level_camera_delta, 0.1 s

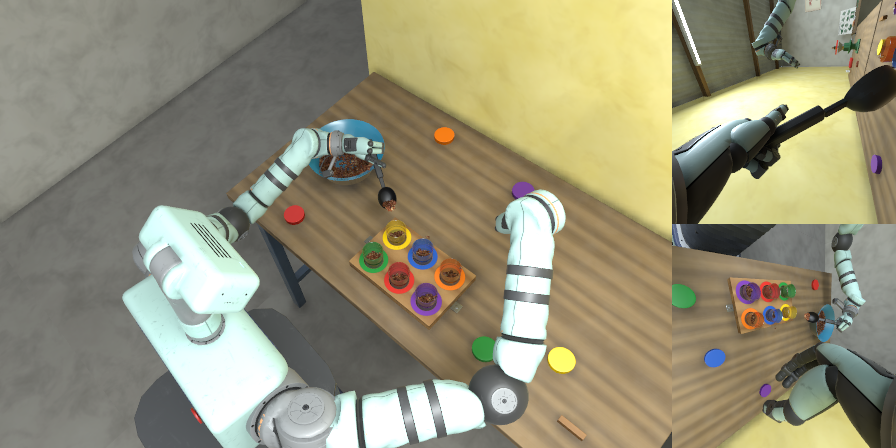R 247 964 576, 60 77 24, -74 41 53, 26, tips 13 20 104, 17 59 105, 4 59 105. L -13 1091 920, 86 47 21, -50 69 53, 0, tips 55 -80 66, 19 -34 51, 4 -35 46. Base. Camera 1292, -11 83 54, 99 13 0

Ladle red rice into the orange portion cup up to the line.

R500500500500500500499t500500500m500500500 L547503427500522500500t499500501i501498497m500496498 B500500500
